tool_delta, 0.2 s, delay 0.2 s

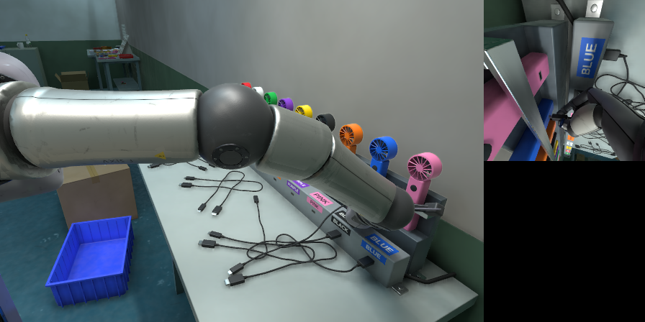R 272 352 552, 31 -2 95, -23 97 9, 0, tips 4 36 102, 13 48 106, 6 37 53, -9 36 47. Base. Camera 1269, 0 43 90, 100 -1 0

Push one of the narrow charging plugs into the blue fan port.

R500492508508500505500t511518492i505475488m500500500r500500500 B500500500
